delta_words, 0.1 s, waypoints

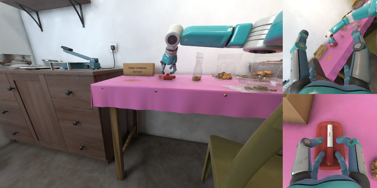R 166 35 620, 9 74 67, 64 47 -61, 47, tips 0 -30 123, 30 0 123, 0 30 123, -30 0 123. L -125 -190 136, 68 7 73, 73 -5 -68, 126, tips 0 73 123, 73 0 123, 0 -73 123, -73 0 123. Camera 91, 0 30 95, 100 0 0

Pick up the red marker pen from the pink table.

R right 1 down 6 cw 1t500500500i500500500m500500500r500500500 L right 0
